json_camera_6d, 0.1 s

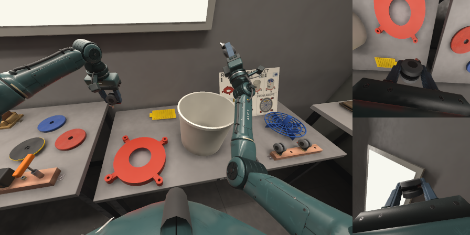R 229 -292 576, -16 -94 31, 45 21 87, 47. L -276 -78 578, 1 61 79, -100 -2 2, 47. Base. Head 0 42. Camera 629, 0 -74 -67
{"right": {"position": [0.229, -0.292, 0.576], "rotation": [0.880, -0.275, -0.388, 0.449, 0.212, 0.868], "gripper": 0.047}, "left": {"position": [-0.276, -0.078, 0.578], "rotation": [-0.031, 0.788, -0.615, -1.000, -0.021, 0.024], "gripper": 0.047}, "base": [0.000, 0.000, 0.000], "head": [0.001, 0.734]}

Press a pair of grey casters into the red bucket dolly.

{"right": {"position": [0.195, -0.310, 0.548], "rotation": [0.855, -0.224, -0.468, 0.494, 0.076, 0.866], "gripper": 0.037}, "left": {"position": [-0.276, -0.057, 0.595], "rotation": [-0.031, 0.788, -0.615, -1.000, -0.020, 0.024], "gripper": 0.037}, "base": [0.000, 0.000, 0.000], "head": [0.001, 0.732]}
